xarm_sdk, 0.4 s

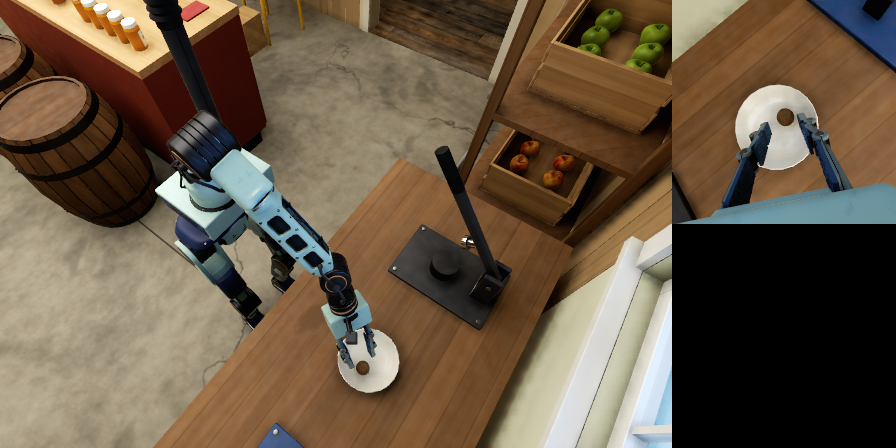R 619 -106 70, 40 -20 -89, -44 -90 0, 48. Camera 716 -279 1047, -33 39 -86, 80 60 -3
arm.set_servo_cartesian([618.7, -106.0, 70.3, 179.8, -26.6, -26.1])
arm.set_gripper_position(298)

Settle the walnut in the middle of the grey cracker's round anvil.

arm.set_servo_cartesian([634.4, -112.6, 39.8, 180.1, -27.1, -26.2])
